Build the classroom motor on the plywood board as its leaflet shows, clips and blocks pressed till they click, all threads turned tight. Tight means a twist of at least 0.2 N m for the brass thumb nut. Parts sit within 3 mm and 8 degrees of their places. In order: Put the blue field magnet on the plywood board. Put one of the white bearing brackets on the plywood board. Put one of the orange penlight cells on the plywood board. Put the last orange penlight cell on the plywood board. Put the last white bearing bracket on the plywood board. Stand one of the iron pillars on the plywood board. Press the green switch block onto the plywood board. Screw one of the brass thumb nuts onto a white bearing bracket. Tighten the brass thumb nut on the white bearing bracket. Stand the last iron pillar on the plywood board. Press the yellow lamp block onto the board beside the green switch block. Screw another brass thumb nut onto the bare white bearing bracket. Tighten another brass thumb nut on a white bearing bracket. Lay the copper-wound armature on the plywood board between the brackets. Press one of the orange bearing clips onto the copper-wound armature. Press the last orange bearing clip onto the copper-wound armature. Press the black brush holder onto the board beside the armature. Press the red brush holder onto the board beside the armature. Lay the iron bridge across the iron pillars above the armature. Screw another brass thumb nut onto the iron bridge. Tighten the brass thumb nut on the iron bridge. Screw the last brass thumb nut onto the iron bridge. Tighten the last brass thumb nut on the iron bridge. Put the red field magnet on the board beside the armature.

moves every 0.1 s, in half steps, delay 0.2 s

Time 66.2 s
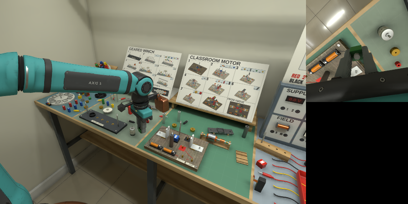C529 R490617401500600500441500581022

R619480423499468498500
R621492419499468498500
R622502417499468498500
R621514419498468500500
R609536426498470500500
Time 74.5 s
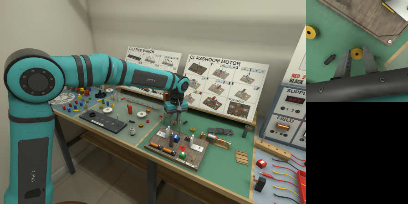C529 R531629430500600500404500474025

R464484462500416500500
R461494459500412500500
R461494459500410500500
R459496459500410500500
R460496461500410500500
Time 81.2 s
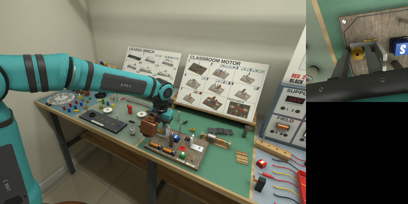C529 R510630410500600500591500458032

R498498500500364500500
R498498500500356500500
R498496500500354500500
R498496500500354500500
R499496498500354500500
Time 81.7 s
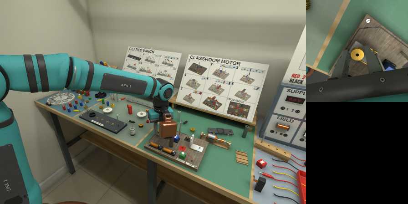C529 R511630410500600500596500527032

R499498498500354500500
R499498498502356499500
R496498499502356499500
R496496499502354499500
R498496500500354500500
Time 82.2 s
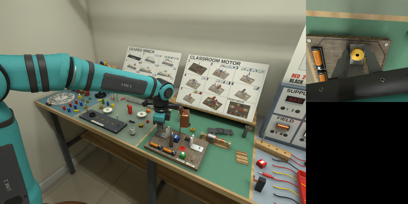C529 R511630410500600500515500599032

R498498500500354500500
R499498498500354500500
R499498498500354500500
R499496498502354500500
R498498500502354500500
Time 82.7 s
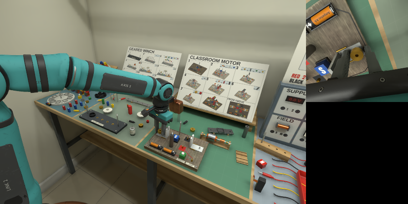C529 R511630410500600500422500562032

R498498500502354500500
R498498500500354500500
R498496500500356500500
R499496498500356500500
R499496498500354500500
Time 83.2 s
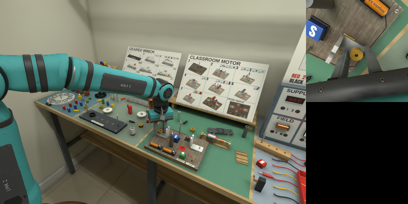C529 R511630410500600500407500463032

R499498498500354500500
R498498500500354500500
R498498500500354500500
R498498500500380500500
R498498500498424500500
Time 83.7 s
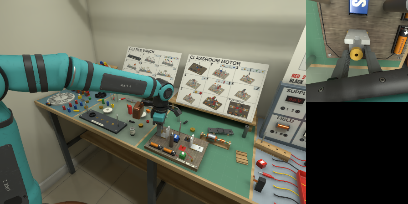C529 R511629410500600501485501401032

hold
hold
R499496498500498500500
hold
hold
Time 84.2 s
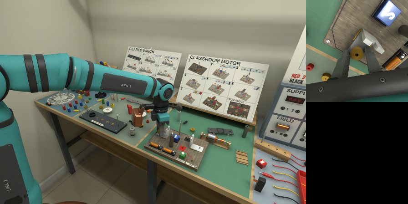C529 R511630410500600500528500404032

R498498500500500500468
hold
hold
hold
R499498498500508500500
R499498498500546500500
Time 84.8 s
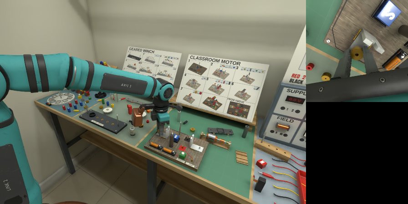C529 R511629410500600500528500404025

R499498498500592500500
R499498498500626500500
R499498498500642500500
R497498497500646500500
R497498497500648500500
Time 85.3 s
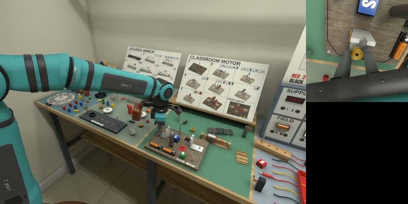C529 R511629410500600500479500402025

R497498497500646500500
R497498497500646500500
R497498495500646500500
R497498495500648500500
R497498495500648500500
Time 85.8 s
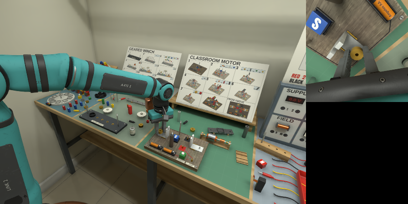C529 R511630410500600500405500469025

R497498495500648500500
R497498495500646500500
R497498497500646500500
R495498497500646502500
R495498497500648502500
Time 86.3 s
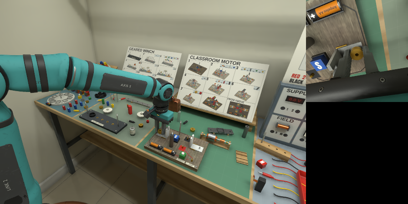C529 R511630410501600501425500566025

R495498497500648502500
R495498497500648502500
R495498497500648502500
R495498497500646502500
R495498497500646502500
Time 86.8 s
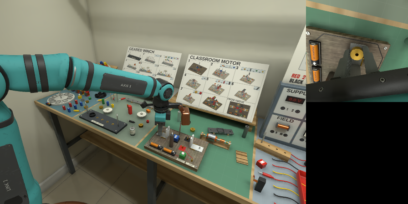C529 R511630410500600500520500598025

R495498497500646502500
R495498497500648502500
R496498499500648502500
R496498499500648502500
R496498499500640502500
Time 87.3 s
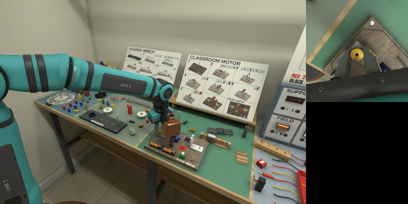C529 R511630410500600500595500532025

R496498499500600502500
hold
hold
hold
R496498499500502500500
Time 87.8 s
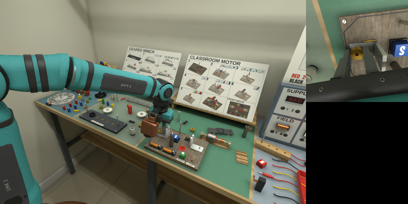C529 R511630410500600500591500460025

hold
hold
hold
R496498499500500500510
R496498499500500500507
hold
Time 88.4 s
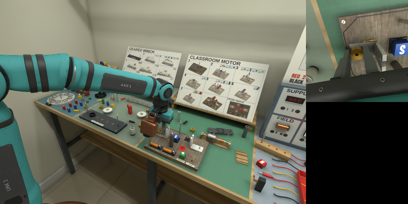C529 R511630410500600500591500457025

hold
R499496498502474500500
R499496498500430500500
R499496498500388500500
R498498500500364500500
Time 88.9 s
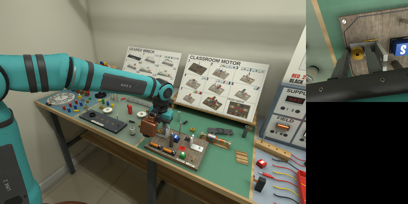C529 R510630410500600500591500458032

R498498500500356500500
R498498500500356500500
R499496498500354500500
R499496498500354500500
R499496498500354498500
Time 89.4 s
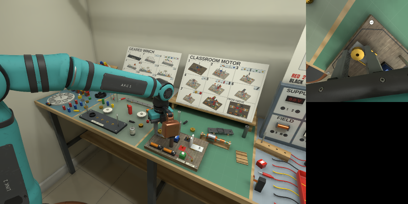C529 R511630410500600500589501546032

R498498500502354499500
R498498500502354499500
R498498500500354500500
R498498500500356500500
R498498500500356500500
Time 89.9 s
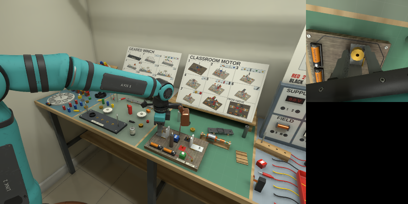C529 R511630410500600500504500600032

R499496498502354500500
R499496498502354500500
R499496498502354500500
R498498500500354500500
R498498500500354500500
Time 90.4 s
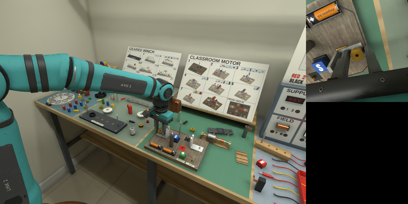C529 R511630410500600500416500554032

R496498499500354500500
R499498498500354500500
R499498498500354500500
R498498500500354500500
R498496500500356500500
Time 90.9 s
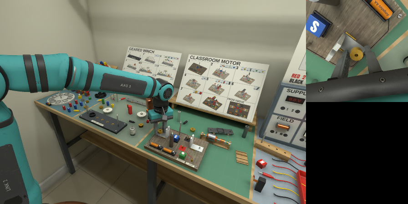C529 R510630410500600500411500454032

R498496500500356500500
R499496498500354500500
R498498500500378500500
R498498500500424500500
R498498500498466500500
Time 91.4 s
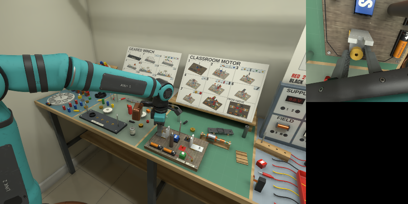C529 R511630410500600501495501400032

hold
hold
hold
R499498498500500500468
hold
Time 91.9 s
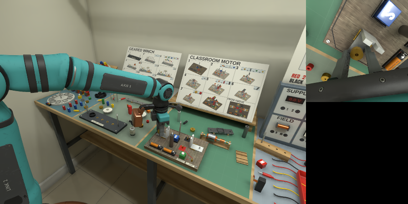C529 R511630410500600500528500404032

hold
hold
R497498497500508500500
R497498497500548500500
R497498497500592500500
R499498498500626500500
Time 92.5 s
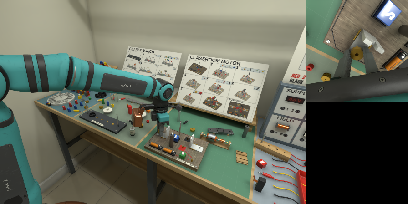C529 R511630410500600500526500404025

R499498498500642500500
R499498498500646500500
R499498498500648500500
R497498497500646500500
R497498497500648500500
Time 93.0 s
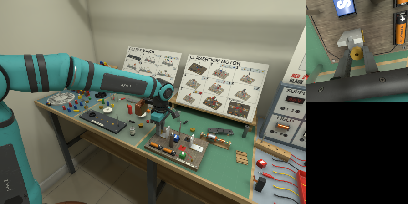C529 R511630410500600500441500419025

R497498497500648500500
R497498495500648500500
R497498495500646500500
R497498495500646500500
R497498495500648500500
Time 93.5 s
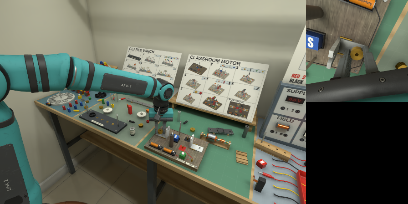C529 R511630410500600500401500510025

R497498495500648500500
R495498497500648500500
R495498497500646500500
R495498497500646500500
R495498497500648502500
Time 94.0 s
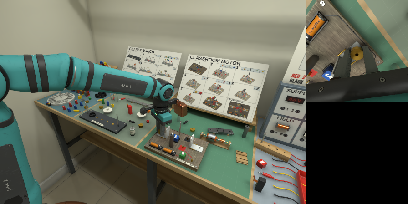C529 R511630410500600500459500591025

R495498497500648502500
R495498497500648502500
R495498497500646502500
R495498497500648502500
R494498499500648502500
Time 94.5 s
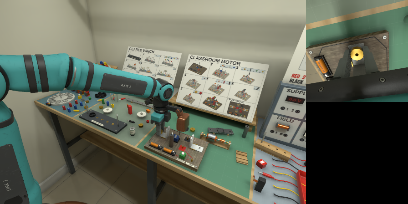C529 R511630410501600500558500581025

R496498499500648502500
R496498499500646502500
R496498499500640502500
R496498499500600502500
hold
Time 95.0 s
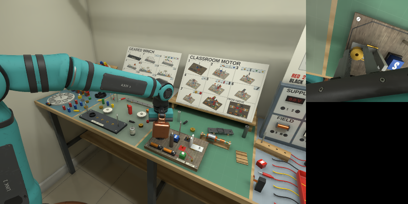C529 R511630410500600500600500490025

hold
R496496499502506500500
R496496499502502500500
hold
hold
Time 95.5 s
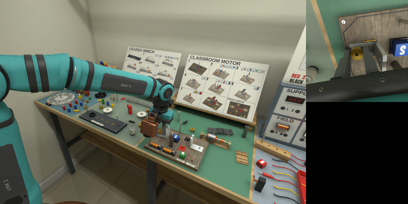C529 R511630410500600500591500458025

R496496499500500500510
R496496499500500500507
hold
R499498498
R499498498500474500500
R499498498500430500500
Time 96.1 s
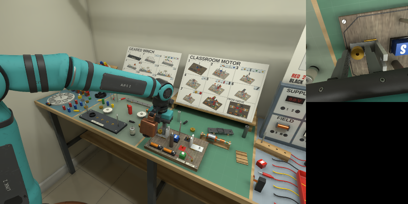C529 R510630410500600500590500457032

R498498500500388500500
R498498500500364500500
R498498500500356500500
R498496500500354500500
R498496500500354500500
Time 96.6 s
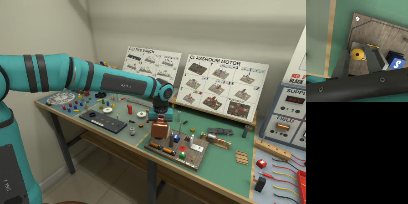C529 R510630410500600500600500506032

R499496498500354500500
R499498498500354500500
R499498498502354500500
R498498500502354500500
R498498500502356499500
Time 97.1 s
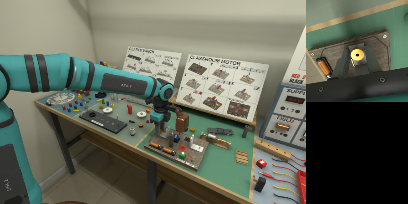C529 R511630410500600499544501590032

R498496500502356499500
R499496498500354498500
R499496498500354500500
R499498498500354500500
R498498500500354500500
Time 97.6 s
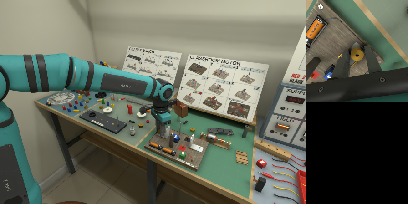C529 R511630410500600500445500584032

R498498500502354500500
R496498499502354500500
R499498498500354500500
R499498498500354500500
R498496500500354500500
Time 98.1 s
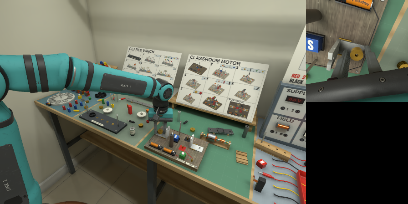C529 R511630410500600500400500494032

R498496500500356502500
R498496500500356500500
R498498500500354500500
R498498500500354500500
R499498498498378500500
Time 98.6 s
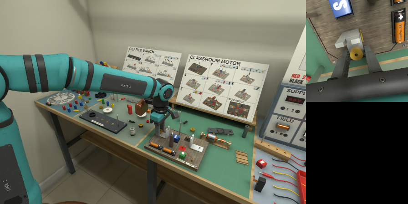C529 R511630410500600500455500411032

R499498498498424500500
hold
hold
hold
hold
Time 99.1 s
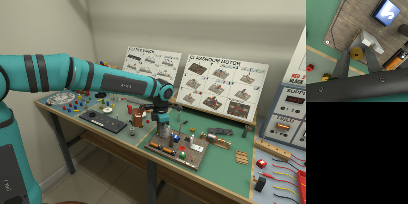C529 R511630410500600500527500404032

R498496500500500500468
hold
hold
hold
R499496498500508500500
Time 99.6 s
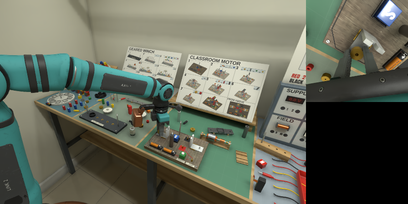C529 R511630410500600500528500404025

R499496498500546500500
R499496498500592500500
R499496498500626500500
R499496498500642500500
R499496498500646500500
R499496498500646500500
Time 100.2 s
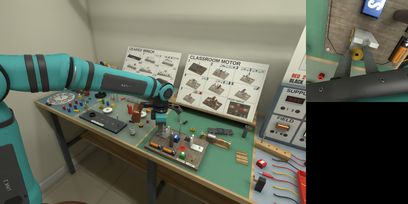C529 R511630410500600500489500401025

R499496498500646500500
R497496495500646500500
R497496495500648500500
R497496495500648500500
R497496495500648500500
